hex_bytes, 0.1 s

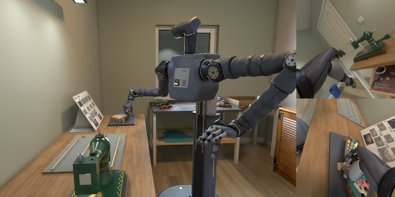R -171 412 1664, 3 100 3, -45 4 -89, 4, tips 17 32 107, 19 58 108, 7 44 68, -10 42 60, -21 41 54. L 222 307 685, -60 70 -39, 58 72 39, 96, tips 15 12 123, 21 -106 124, 4 -106 125, -13 -107 122, -28 -104 102. Base. Camera 459, 0 16 99, 100 1 0

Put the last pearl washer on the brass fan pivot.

800800800800800800FCF8008008007FE80F80C800800800800800800800800800800800800800800800000800800800800800800800800800800800800800800800800800800
